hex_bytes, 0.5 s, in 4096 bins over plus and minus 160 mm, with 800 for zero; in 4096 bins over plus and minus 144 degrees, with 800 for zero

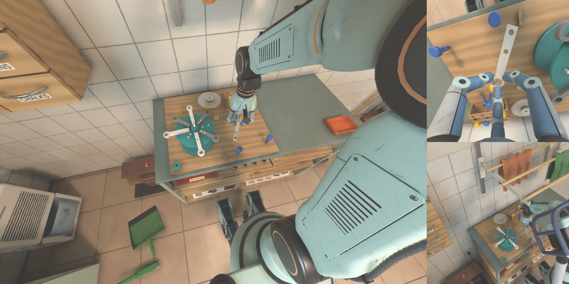R 104 469 371, 1 100 1, -86 0 51, 19, tips 0 -17 147, 15 9 147, -16 10 146. Base. Camera 596, 0 87 50, 100 0 0

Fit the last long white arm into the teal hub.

994A655817FD7FEAB9F72800800800800800800800800800800800800
